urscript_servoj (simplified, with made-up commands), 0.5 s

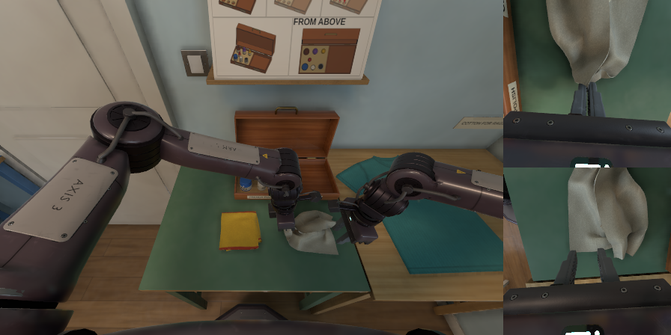R joints 104 73 -121 125 -67 -1 49, 363 -266 875, 0 14 -99, 100 0 0, 30. L joints 94 -2 -113 88 -59 5 91, 408 -110 849, 0 -14 -99, -100 0 0, 3. Torso joints 726. Base. Head 0 48. Camera 134 -3 1435, 67 0 -75, 0 -100 0
right: servoj([1.8194, 1.2730, -2.1142, 2.1759, -1.1625, -0.0248, 0.8622])
right: rq_move(185)
left: servoj([1.6463, -0.0432, -1.9770, 1.5287, -1.0218, 0.0899, 1.5842])
left: rq_move(249)
set_torso([0.726])
set_base([0.000, 0.000, 0.0000])
set_head([-0.0002, 0.8379])

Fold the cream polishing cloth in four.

right: servoj([1.7542, 1.2464, -2.1349, 2.1626, -1.1020, -0.0755, 0.8602])
left: servoj([1.6471, -0.0430, -1.9761, 1.5305, -1.0228, 0.0897, 1.5850])
left: rq_move(254)
set_base([0.000, 0.000, 0.0002])
